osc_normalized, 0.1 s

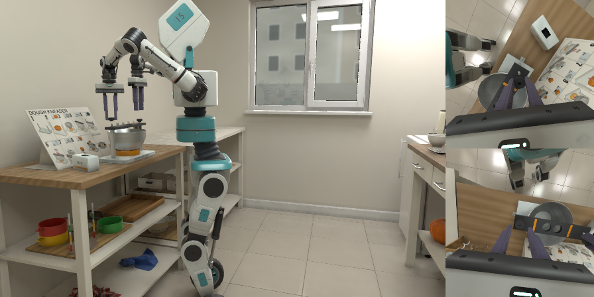R 341 -187 1118, 0 0 -100, 39 92 0, 44. L 449 23 1081, 0 0 -100, 96 26 0, 29. Base. Camera 109 1724 1189, -12 -98 -16, -99 12 0

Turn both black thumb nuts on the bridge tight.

[0.000, 0.000, 0.000, 0.000, 0.000, 0.000, 0.31, -0.006, 0.032, -0.010, 0.000, 0.000, 0.000, 0.69, 0.000, 0.000, 0.000]
